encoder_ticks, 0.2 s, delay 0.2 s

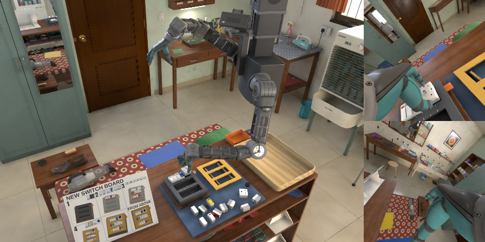R joints 123 8 -90 68 -93 88 -120, 586 39 688, 0 0 -100, 100 0 0, 96, tips 15 -12 123, 21 106 124, 4 106 125, -13 107 122. L joints 4 26 -2 93 54 -81 -63, 467 303 111, -4 10 -99, -42 90 10, 25, tips 15 -19 124, 15 -73 125, 7 -45 63, -10 -43 56. Torso joints 540. Base. Camera 648 1582 1380, -10 -81 -58, -99 12 0
3448,2143,1027,2824,984,3053,682,96,15,-12,123,21,106,124,4,106,125,-13,107,122,2095,2345,2028,3110,2658,1122,1334,25,15,-19,124,15,-73,125,7,-45,63,-10,-43,56,540,0,0,2048

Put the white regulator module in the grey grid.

3448,2143,1028,2824,984,3052,681,96,15,-12,123,21,106,124,4,106,125,-13,107,122,2106,2339,2007,3086,2635,1135,1335,10,16,-39,120,17,-54,121,7,-45,63,-10,-43,56,540,0,0,2048
